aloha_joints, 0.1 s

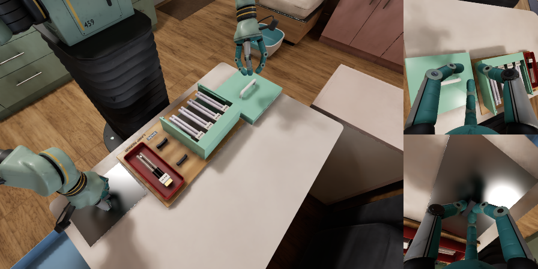R joints 98 56 -121 95 -109 77 16, 490 -380 21, 0 0 -100, -100 2 0, 7, tips 0 -16 145, 6 7 142, -6 7 142. L joints 107 54 -114 109 -113 47 -17, 592 216 179, 53 -36 -77, 25 -80 55, 32, tips 0 24 147, 20 -12 147, -21 -12 147. Torso joints 274. Base. Camera 805 -278 610, -34 39 -86, 76 65 -1
[1.875, 0.943, -1.989, 1.895, -1.975, 0.816, -0.290, 0.22, 0.000, 0.024, 0.147, 0.020, -0.012, 0.147, -0.021, -0.012, 0.147, 1.711, 0.983, -2.117, 1.654, -1.904, 1.336, 0.287, 0.05, 0.000, -0.016, 0.145, 0.006, 0.007, 0.142, -0.006, 0.007, 0.142, 0.274, 0.000, 0.000, 0.000]

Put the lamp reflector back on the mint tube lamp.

[1.864, 0.934, -1.968, 1.939, -2.122, 0.898, 0.089, 0.22, 0.000, 0.024, 0.147, 0.020, -0.012, 0.147, -0.021, -0.012, 0.147, 1.807, 0.995, -2.138, 1.684, -1.882, 1.405, 0.257, 0.00, 0.000, 0.004, 0.135, -0.001, -0.007, 0.135, 0.001, -0.006, 0.135, 0.276, 0.000, 0.000, 0.000]
